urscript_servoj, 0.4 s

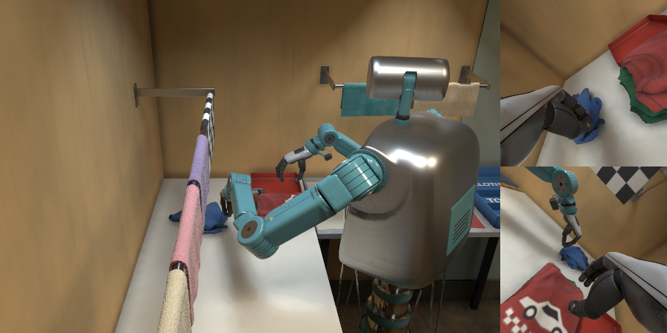R joints 36 21 -33 115 36 -79 5, 485 -66 179, 12 10 -99, 73 67 16, 39, tips 15 20 124, 21 74 125, 4 74 126. L joints 46 33 -48 91 36 -58 21, 579 167 94, 8 -3 -100, -93 37 -8, 0, tips 15 -44 124, 21 -54 126, 5 -51 125. Torso joints 333. Base. Camera -419 1155 986, 60 -66 -45, -74 -67 0
servoj([0.6233, 0.3673, -0.5741, 2.0132, 0.6271, -1.3756, 0.0805]) # right
rq_move(150) # right
set_thumb([0.015, 0.020, 0.124]) # right
set_index([0.021, 0.074, 0.125]) # right
set_middle([0.004, 0.074, 0.126]) # right
servoj([0.8082, 0.5709, -0.8388, 1.5817, 0.6211, -1.0117, 0.3646]) # left
rq_move(255) # left
set_thumb([0.015, -0.044, 0.124]) # left
set_index([0.021, -0.054, 0.126]) # left
set_middle([0.005, -0.051, 0.125]) # left
set_torso([0.333])
set_base([0.000, 0.000, 0.0000])

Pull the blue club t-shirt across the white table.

set_middle([0.004, 0.074, 0.125]) # right
servoj([0.8156, 0.5348, -0.8341, 1.5586, 0.5664, -1.0318, 0.4202]) # left
rq_move(241) # left
set_thumb([0.015, -0.037, 0.124]) # left
set_index([0.021, -0.056, 0.125]) # left
set_middle([0.004, -0.057, 0.125]) # left
set_base([0.000, 0.000, 0.0005])
